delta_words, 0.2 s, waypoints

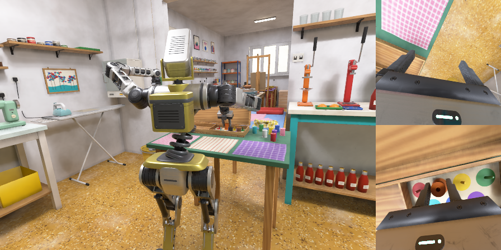R 284 358 1437, 20 91 37, 88 0 -47, 38. L -222 156 1369, 0 100 0, -97 0 25, 110. Base. Camera 399, -1 23 97, 100 5 0

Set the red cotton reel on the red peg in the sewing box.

R up 10 open 8 B500500500
